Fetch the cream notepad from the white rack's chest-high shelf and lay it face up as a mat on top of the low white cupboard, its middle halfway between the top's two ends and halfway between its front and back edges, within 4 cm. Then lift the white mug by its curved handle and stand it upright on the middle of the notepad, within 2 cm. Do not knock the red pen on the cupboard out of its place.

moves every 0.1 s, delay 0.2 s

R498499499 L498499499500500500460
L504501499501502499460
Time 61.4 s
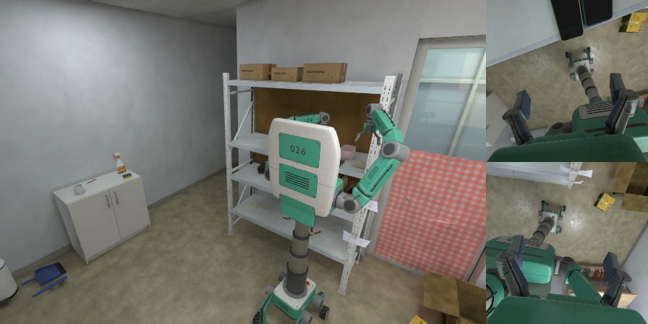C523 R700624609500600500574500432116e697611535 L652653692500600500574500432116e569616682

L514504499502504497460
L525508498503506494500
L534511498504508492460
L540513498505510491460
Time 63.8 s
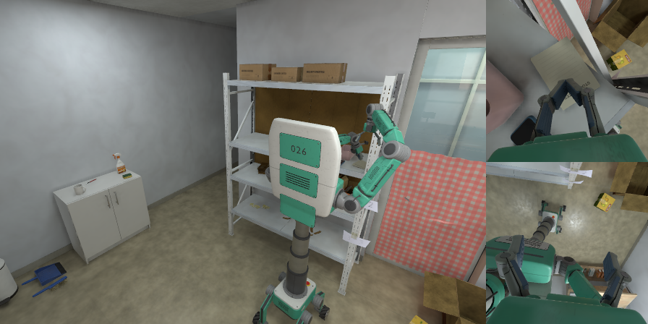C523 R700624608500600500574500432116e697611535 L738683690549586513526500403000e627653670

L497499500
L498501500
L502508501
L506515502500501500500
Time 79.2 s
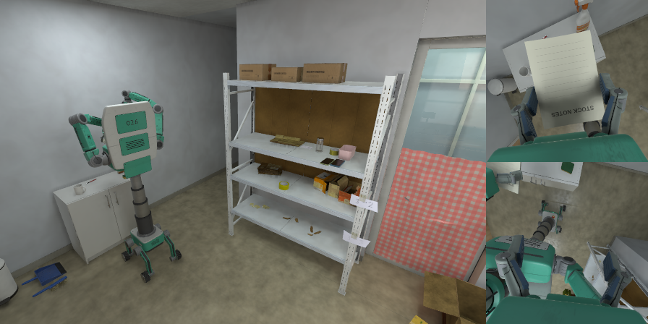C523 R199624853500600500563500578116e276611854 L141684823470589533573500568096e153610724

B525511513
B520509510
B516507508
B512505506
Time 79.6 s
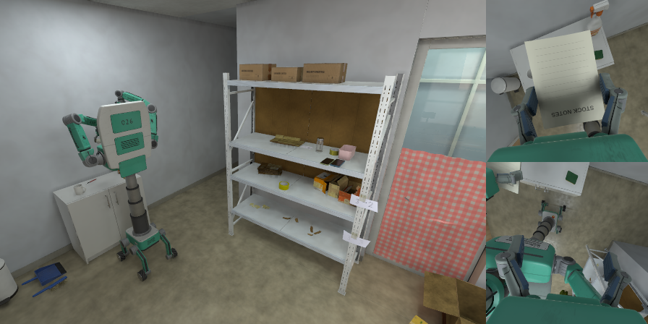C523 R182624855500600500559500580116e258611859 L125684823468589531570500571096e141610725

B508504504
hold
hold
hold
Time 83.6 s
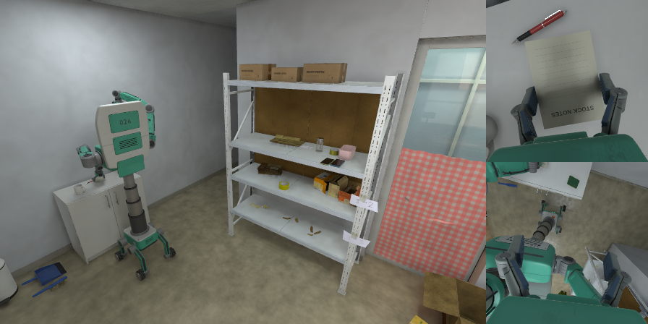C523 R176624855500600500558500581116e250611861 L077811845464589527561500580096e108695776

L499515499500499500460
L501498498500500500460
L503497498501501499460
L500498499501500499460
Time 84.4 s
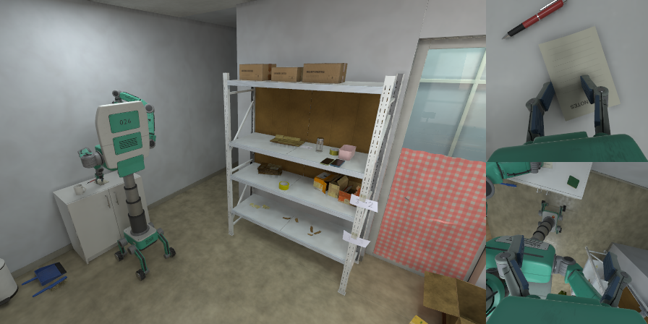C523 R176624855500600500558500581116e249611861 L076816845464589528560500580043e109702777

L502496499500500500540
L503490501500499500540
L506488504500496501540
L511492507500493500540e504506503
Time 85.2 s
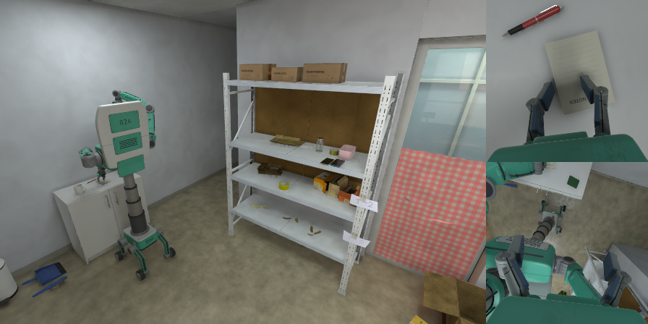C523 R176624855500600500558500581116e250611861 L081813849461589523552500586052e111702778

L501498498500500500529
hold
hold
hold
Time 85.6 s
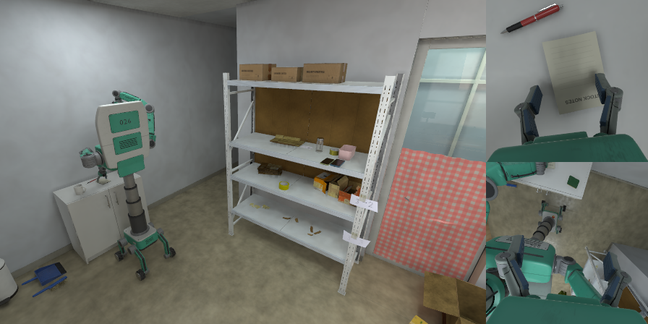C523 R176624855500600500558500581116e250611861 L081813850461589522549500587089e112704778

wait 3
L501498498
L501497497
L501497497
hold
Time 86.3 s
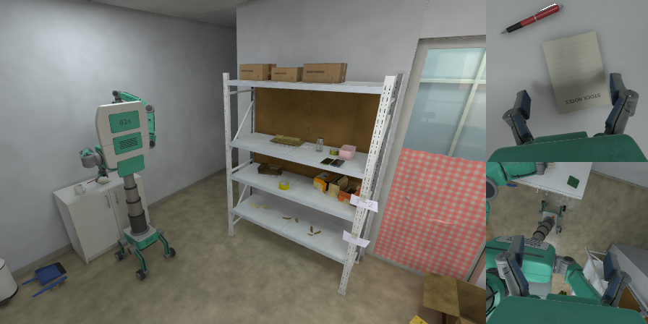C523 R176624855500600500558500581116e250611861 L081813850461589522550500587116e112703778

L501498498
hold
L501498499
L501500505501499500500
L501502510501498500500
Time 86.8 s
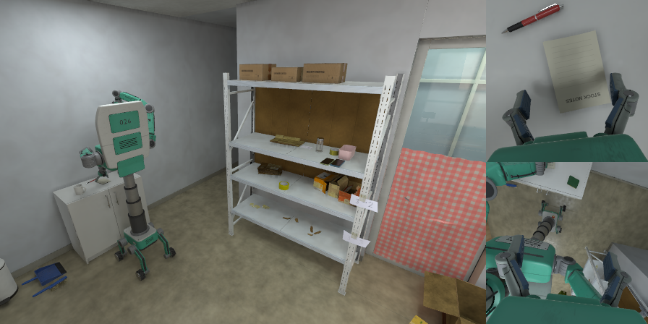C523 R176624855500600500558500581116e250611861 L082812849461589522550500587116e112703778

L501505511500497501500
L500508510
L500510505501499500500
L500510501
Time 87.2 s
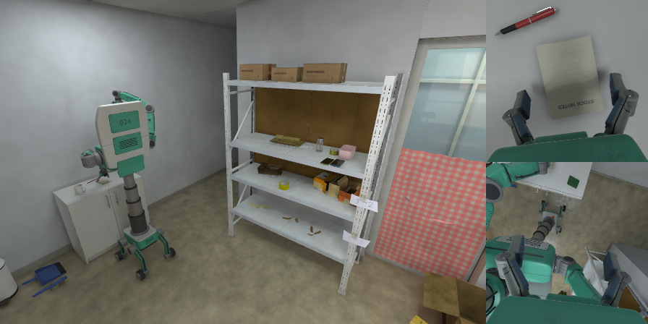C523 R176624855500600500558500581116e250611861 L082815854460589521547500588116e114708780

L500508499
L501506498
L500502498
hold
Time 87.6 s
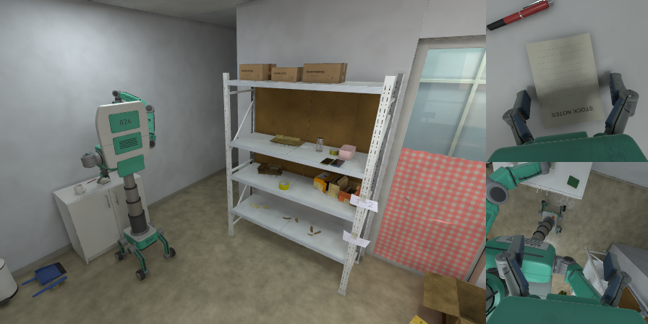C523 R176624855500600500558500581116e250611861 L081819855460589521546500589116e117716780

hold
L500497498500500500460
L500498498500500500460
L501498498500500500460
hold
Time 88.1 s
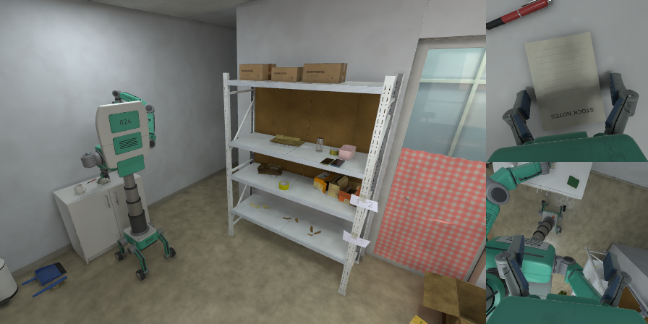C523 R176624855500600500558500581116e249611861 L081820856460589521546500589116e118717779

L501498498500500500460
L501498498500500500490
L501497497500500500490
L500492497500500500490
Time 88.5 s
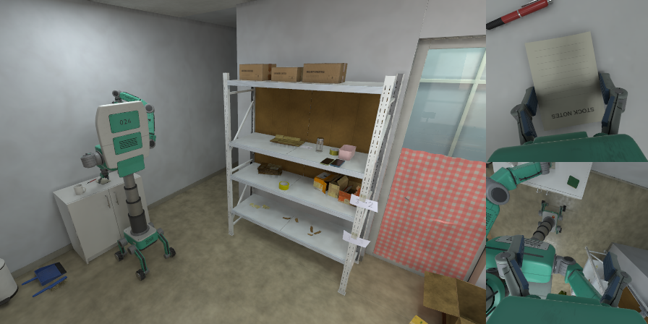C523 R176624855500600500558500581116e249611861 L081820856460589521546500589096e118718779

L499486497501501501500
L497485492500503500500
L495488488500504500500
L494491487500505500500
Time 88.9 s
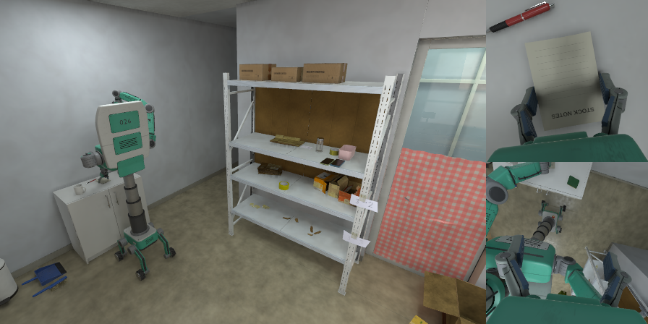C523 R176624855500600500558500581116e249611861 L081818855460589522547500588096e117714780

L495494488500504500500
L497496493500502500500
hold
L502498498
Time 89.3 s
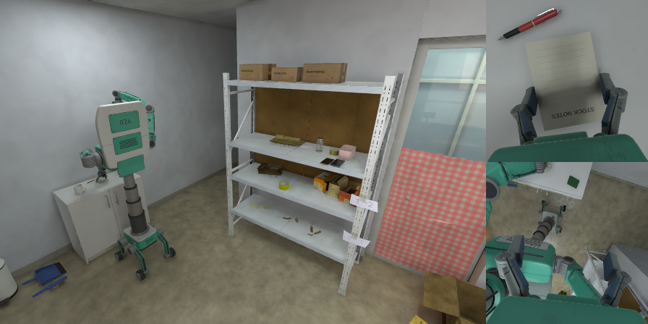C523 R176624855500600500558500581116e250611861 L079814851461589524553500585096e112706778

hold
hold
L497500493500503500500
L495503488500505500500e489504492
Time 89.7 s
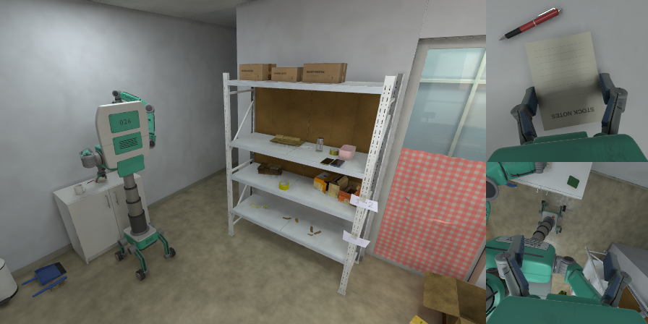C523 R176624855500600500558500581116e250611861 L079814850461589524553500585096e112705778

L494505487500505499500e490504492
L495506489500505499500e493506494
L496506492
L499506495
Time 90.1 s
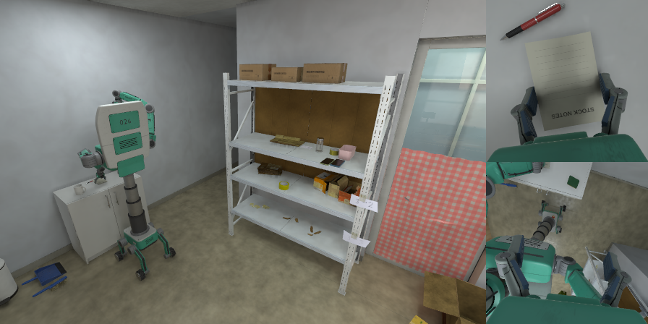C523 R176624855500600500558500581116e250611861 L077816847463589526558500582096e109705776

L501506498
L501504499
hold
hold
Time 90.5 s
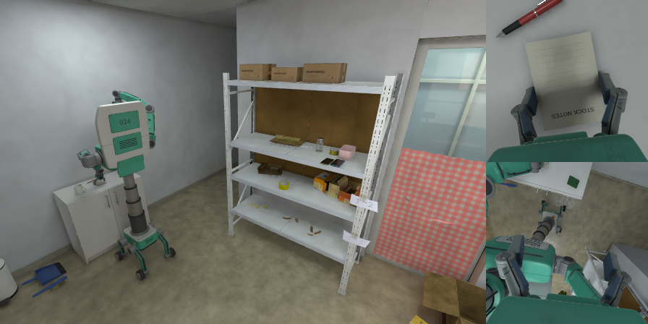C523 R176624855500600500558500581116e250611861 L076820845464589527560500580096e108708775

hold
L501499498500501500520
hold
hold
hold
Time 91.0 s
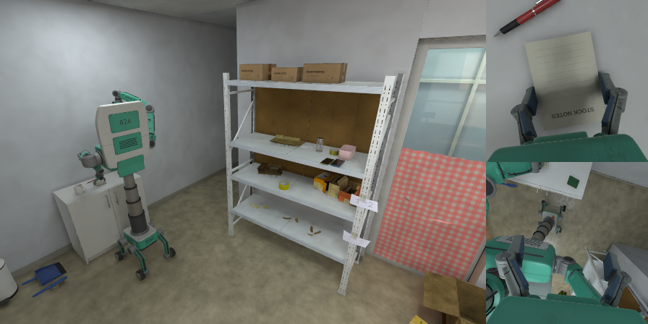C523 R176624855500600500558500581116e250611861 L076820845464589527560500580096e108709775

hold
L500498498
L500493498
L501485498
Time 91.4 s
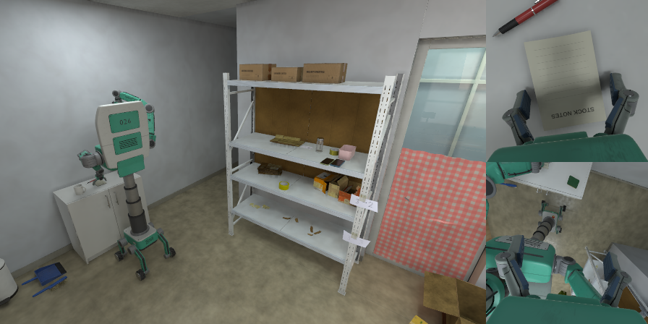C523 R176624855500600500558500581116e250611861 L076821845464589527561500580116e108709775

L501474496501499501460
L502465493501498501460
Re497501502 L504463485501495503460e497460499
L506466471501490505460e494461494
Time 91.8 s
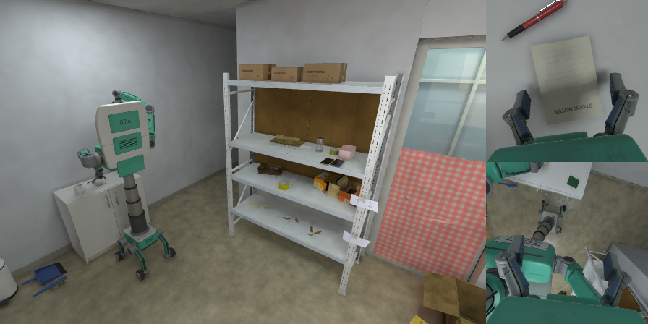C523 R176624855500600500558500581116e250611861 L076815845464589528560500580116e107702775

L508470462502486507460e494465492
L508472458503485508474
L508474457503485508500
L508476457502484508500
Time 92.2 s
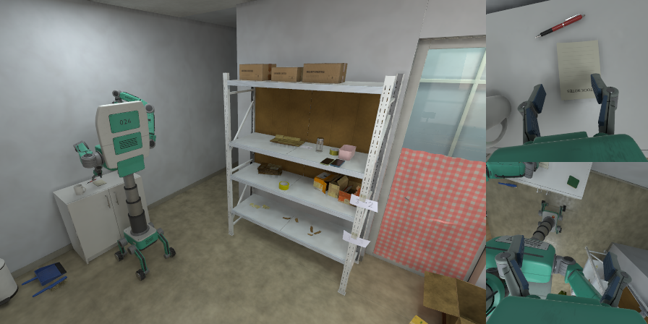C523 R176624855500600500558500581116e250611861 L078800835454585524549502587071e106683773

L507480457502484508500e497486493
L505486457502485508500e488497488
L502494457502486507500e488504490
L499502459502487507500
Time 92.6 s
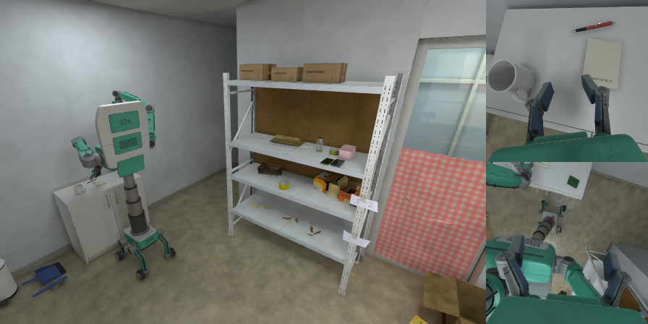C523 R176624855500600500558500581116e250611861 L082790816439578516528502596050e105672770

L499506463502489506500
L499507468501490505500e493514497
L498506473501491505500e487517491
L499505477501493504500e487516490
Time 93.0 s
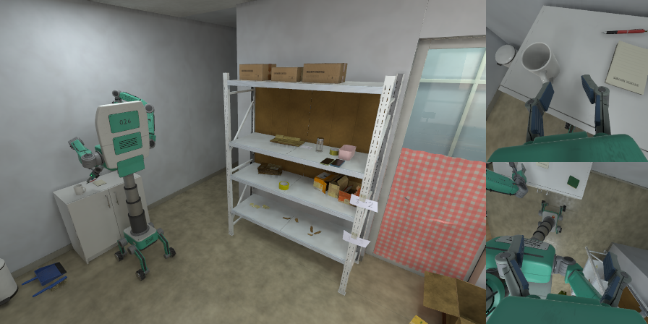C523 R176624855500600500558500581116e249611861 L082790799430571506509501600050e101674767

L499503484501496503500e493510495
L500501492
hold
hold
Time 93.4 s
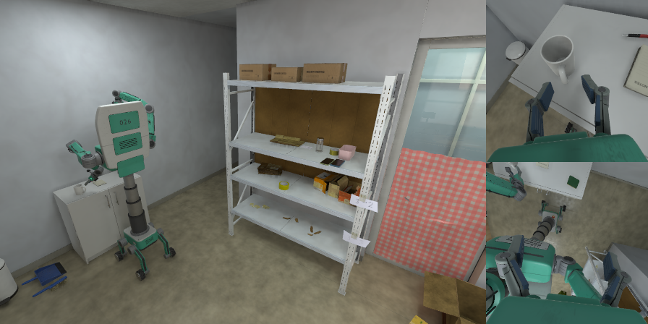C523 R176624855500600500558500581116e249612861 L082793790426567500499499600050e097680764

hold
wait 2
L500499499
hold
L500499499
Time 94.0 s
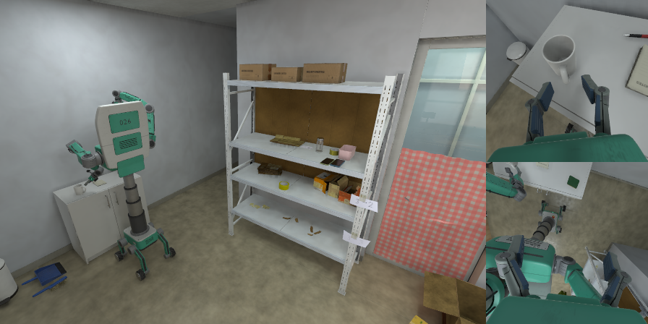C523 R176624855500600500558500581116e250612862 L082793790425567500499499600050e097680764

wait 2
L496506497500498500495
L491513495500497499484
L488515495500497499500
L487514496500498500500
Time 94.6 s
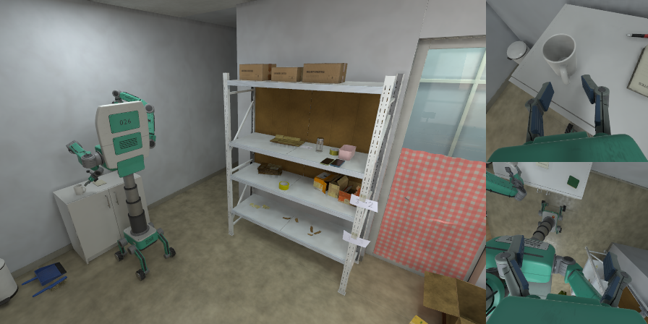C523 R176624855500600500558500581116e249612862 L081795789426567498497500600050e097681764

L488513496500499500500
L490510497
L493507498
L494504499
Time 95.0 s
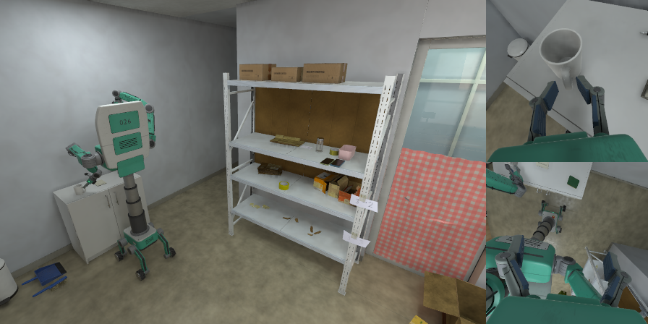C523 R176624855500600500558500581116e249612861 L075802788426567496494500600034e095687763

hold
hold
L501499498500500500466
hold
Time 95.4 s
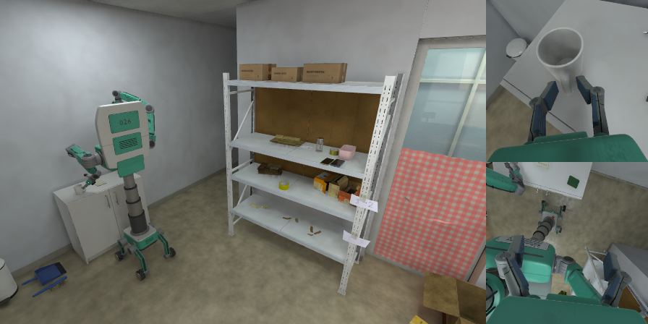C523 R176624855500600500558500581116e250612861 L073804788426567496494500600034e095689762

hold
hold
hold
hold
L500497499
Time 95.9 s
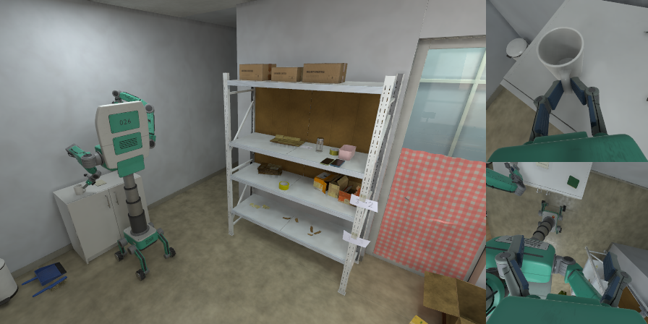C523 R176624855500600500558500581116e250612862 L073804788426567496494500600015e095689762

L500491499
L500483499
L501478501
L502478504
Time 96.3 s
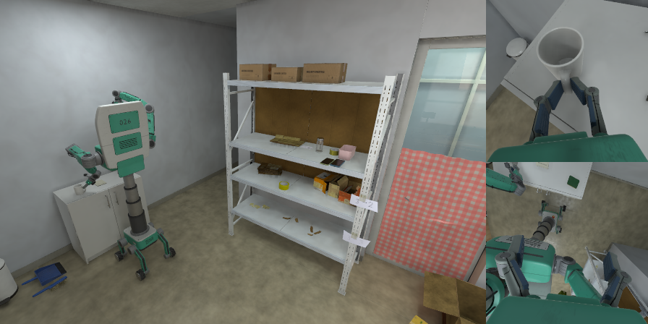C523 R176624855500600500558500581116e250612862 L073803788426568496495500600015e094688762

L502480506
L503484506
hold
L501496500
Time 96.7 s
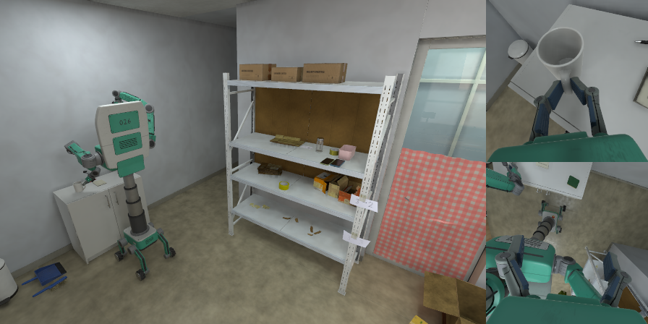C523 R176624855500600500558500581116e250612861 L073795790427568496494500600015e095681762

hold
hold
L502497507
L505496515500500502500
L508495522e508507511
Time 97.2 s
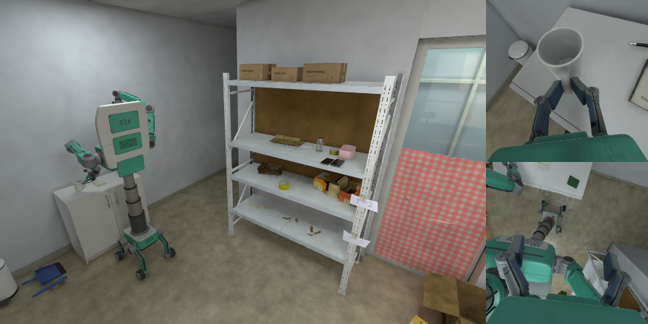C523 R176624855500600500558500581116e250612861 L074793791426568496494500600015e095679762

L509495526500500502500
L510497531500500502500
L512498536500501503500
L512497539500501503500
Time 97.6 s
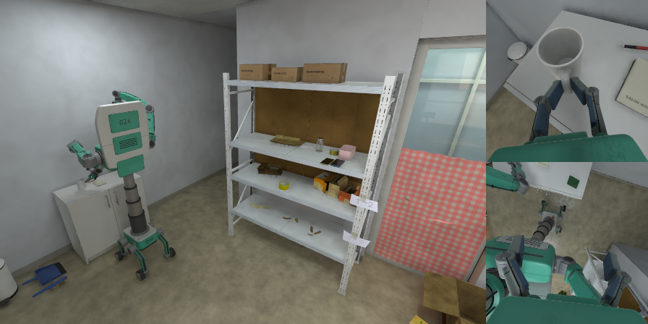C523 R176624855500600500558500581116e250611862 L076792800425566495494500600015e099681766

L513498540e513520514
L513499539500501502500e507527508
L512499537499501503500e510529510
L510499534e513529511
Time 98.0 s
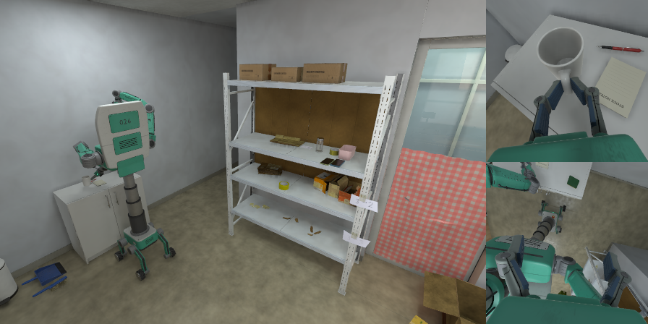C523 R176624855500600500558500581116e250612862 L081792818424564495494501600015e106687774

L510498532500501502500e513527509
L509498530501501503500e514527508
L509499527e517526510
L508501524500500502500e519524508
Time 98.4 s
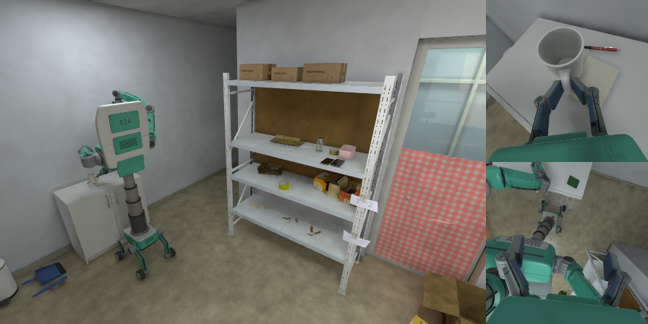C523 R176624855500600500558500581116e250611861 L085792834422563494495503600015e111699778

L507502520e519525508
L505508513500501502500e516525504
L502512506e513524502
L501512501e509522500
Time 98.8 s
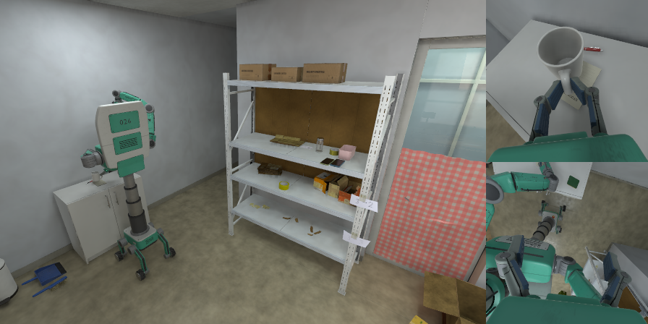C523 R176624855500600500558500581116e249611861 L089793846421561493494503600015e118709782

L500511499e507518499
L500508498e507514500
L501505498
hold
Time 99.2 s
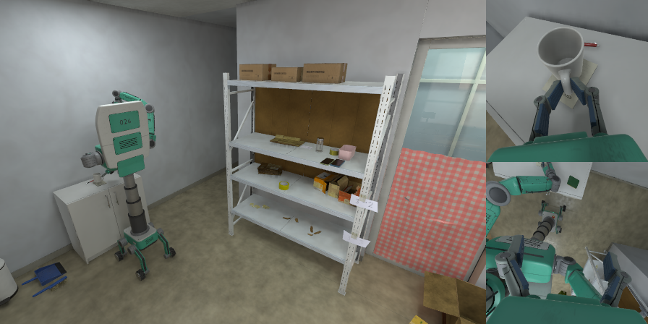C523 R176624855500600500558500581116e249611861 L089800848421560494495503600015e121718782

L501499498
hold
hold
L500499498500500500535
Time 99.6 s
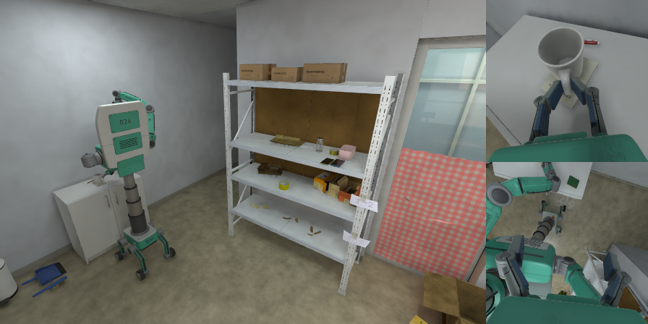C523 R176624855500600500558500581116e249611861 L089802848420560494495503600015e122720781

hold
hold
hold
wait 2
L504495499
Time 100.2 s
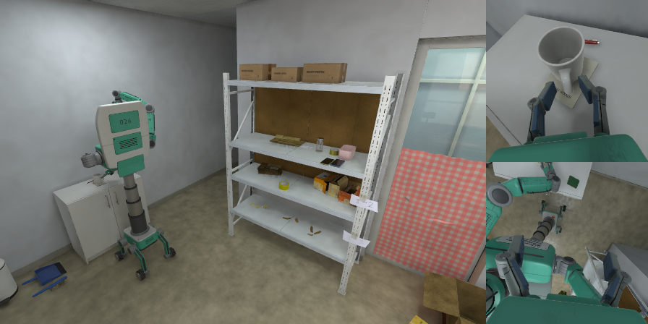C523 R176624855500600500558500581116e249611861 L089802848420560494495503600050e123720781

L511491499500499499500
L519485499
L525480499
L528476500500500500530e501490504
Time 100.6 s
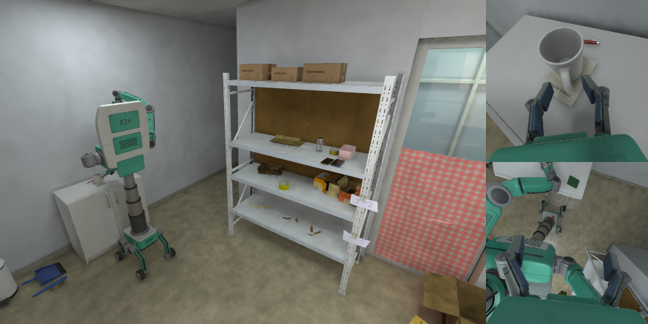C523 R176624855500600500558500581116e249611861 L091800848421561494495503600050e123719782

L530475501e503491504
L528475500e506489506
L526476500
L524480500
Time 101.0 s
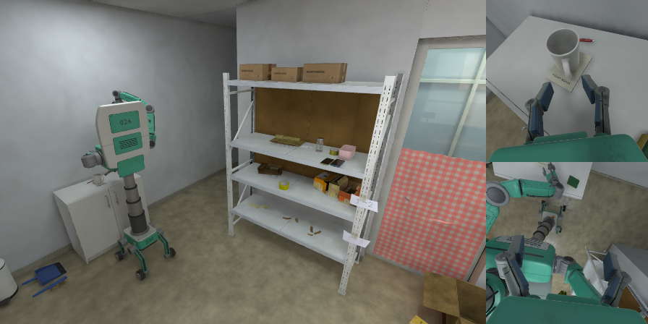C523 R176624855500600500558500581116e249612861 L103791849421561494495503600050e122713784

L521482500
L517484500e505498502
L514486499e501505499
L509491498e501506499
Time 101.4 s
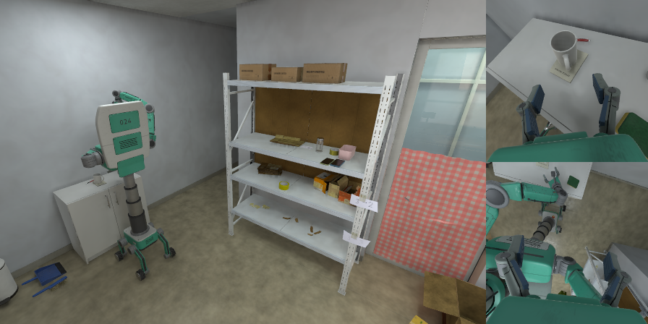C523 R176624855500600500558500581116e249611861 L114782850421561494495503600080e125707786

L504496498
hold
hold
hold
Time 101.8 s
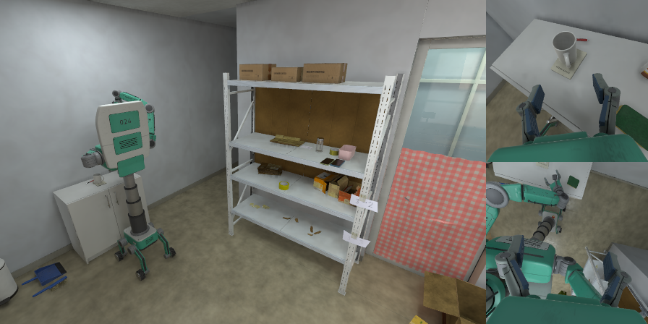C523 R176624855500600500558500581116e249611861 L118779850421561494494503600080e125708786

hold
hold
hold
hold
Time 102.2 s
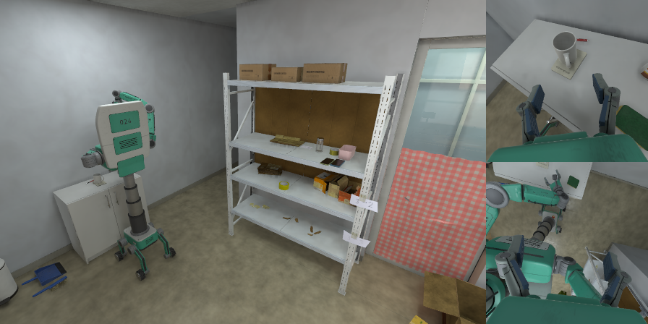C523 R176624855500600500558500581116e249611861 L118779850421561493494503600080e125708786

hold
hold
hold
hold
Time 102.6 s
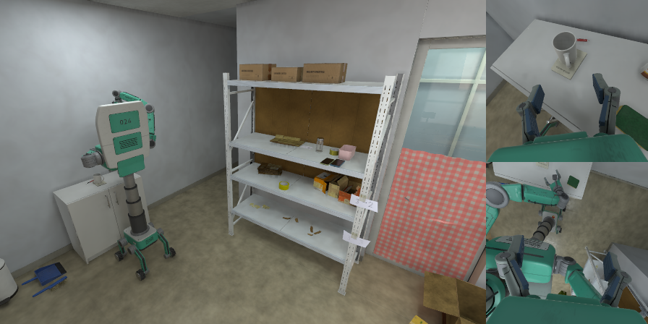C523 R176624855500600500558500581116e249611861 L118779850421561493494503600080e125708786

done
